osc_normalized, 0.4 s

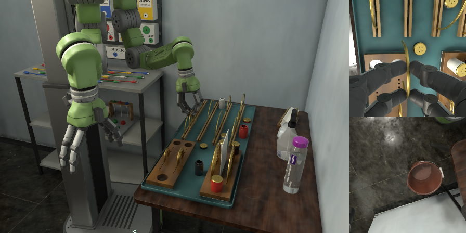R 202 -536 275, 0 0 -100, 48 88 0, 126, tips 18 -74 147, 18 74 147, -18 74 147, -18 -74 147. L 401 -43 170, 15 -2 -99, 97 -17 16, 0, tips 19 8 146, 18 -8 147, -18 -8 146, -18 9 146. Base. Camera 511 -1138 698, -14 88 -45, 99 16 -1

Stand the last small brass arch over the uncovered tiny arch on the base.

[0.000, -0.002, -0.001, 0.000, 0.000, 0.000, -1.00, 0.000, 0.000, 0.000, 0.000, 0.000, 0.000, 0.000, 0.000, 0.000, 0.000, 0.000, 0.000, -0.231, -0.522, -0.152, 0.000, 0.000, 0.000, 1.00, 0.000, 0.000, 0.000, 0.000, 0.000, 0.000, 0.000, 0.000, 0.000, 0.000, 0.000, 0.000, 0.000, 0.000, 0.000]
